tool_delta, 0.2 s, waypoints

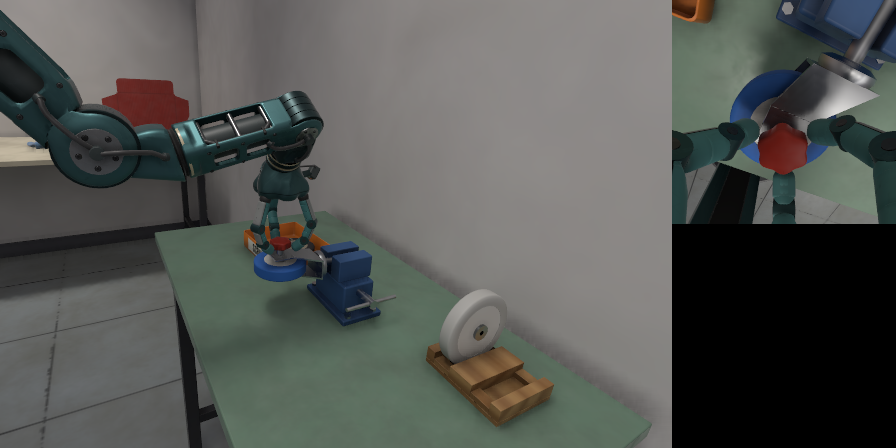R -85 298 665, 0 100 -1, 42 0 -91, 42, tips 0 -30 151, 25 14 151, -25 14 151. Base. Camera 446, 2 36 93, 100 -6 0

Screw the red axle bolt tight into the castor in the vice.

R501499499501500452496t500503501i498499501m501499502 B500500500
